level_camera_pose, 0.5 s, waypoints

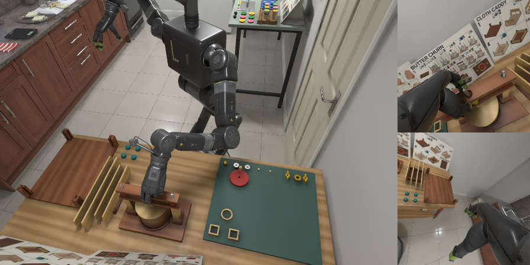R -472 605 1161, 0 100 0, -74 0 -67, 96, tips 15 -12 123, 21 106 124, 4 106 125, -13 107 122, -28 104 102. L -215 820 442, -17 98 4, 22 0 98, 31, tips 15 -23 124, 24 -69 125, 6 -69 125, -10 -43 56, -22 -42 51. Base. Camera 1042, -3 74 67, 100 4 0
R382651540500600500426500433096t500500500i500500500m500500500r500500500l500500500 L446705361483598504522500598031t500500500i500500500m500500500r500500500l500500500 B500500500

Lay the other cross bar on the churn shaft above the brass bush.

L446705360482598505521499598035t500501500i500498500m500498500l500500501
